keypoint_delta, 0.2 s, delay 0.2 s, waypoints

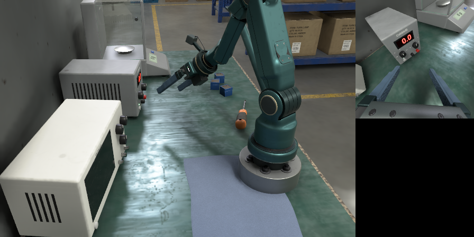R -24 417 909, -62 67 41, 69 23 68, 80. Camera 523, 0 50 87, 100 1 0

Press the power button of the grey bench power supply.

R503496501499501497498502498
